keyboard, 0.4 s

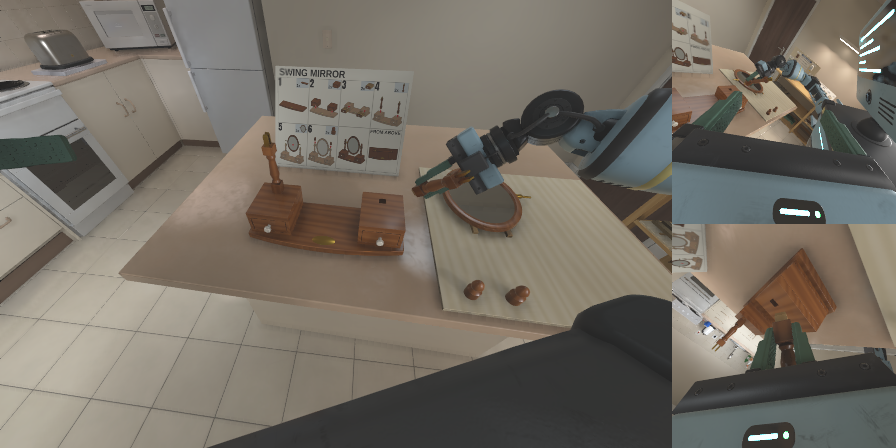R 189 299 392, -70 71 11, 56 63 -53, 23. L -210 74 124, 92 7 39, 38 -37 -85, 110. Base. Camera 448, 0 72 69, 100 0 0

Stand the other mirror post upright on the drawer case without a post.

R> a25 f1 w11 k19 e19 j2 x11
